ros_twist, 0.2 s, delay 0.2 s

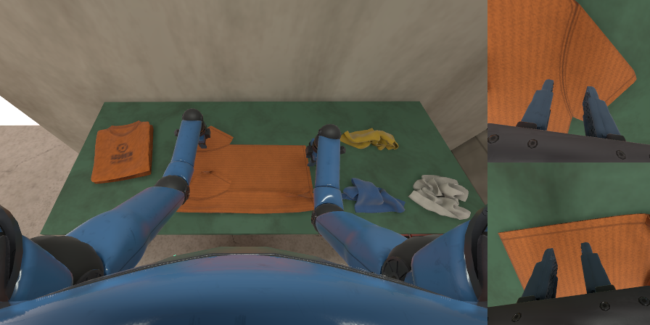R 565 -315 911, 9 0 -100, -100 0 -9, 33. L 667 195 918, 21 0 -98, 98 0 21, 40. Base. Head 0 60. Camera 96 -1 1709, 50 0 -87, 0 -100 0

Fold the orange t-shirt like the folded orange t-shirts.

right_twist: {linear: {x: 0.000, y: 0.000, z: 0.000}, angular: {x: 0.00, y: 0.00, z: 0.00}}
right_gripper: {position: 0.033}
left_twist: {linear: {x: -0.001, y: -0.001, z: -0.002}, angular: {x: 0.00, y: 0.00, z: 0.00}}
left_gripper: {position: 0.040}
cmd_vel: {linear: {x: 0.136, y: 0.001}, angular: {z: -0.01}}
head: {pan: 0.00, tilt: 0.00}
